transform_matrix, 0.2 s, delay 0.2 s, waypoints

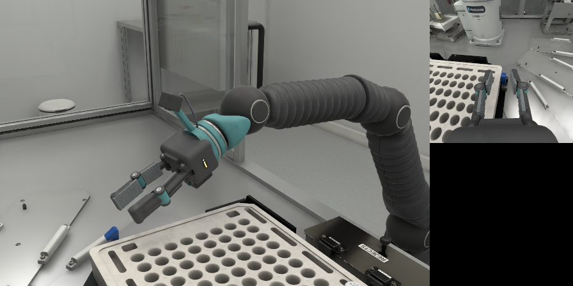R 854 79 945, 91 15 -39, 17 -99 0, 36. Camera 1027 588 1240, -48 -80 -36, -86 52 0
matrix: 0.386 0.166 0.908 0.854 0.061 -0.986 0.155 0.079 0.921 -0.004 -0.390 0.945; gripper: 0.036

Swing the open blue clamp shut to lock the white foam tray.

matrix: 0.388 0.168 0.906 0.873 0.060 -0.986 0.157 0.079 0.920 -0.006 -0.392 0.927
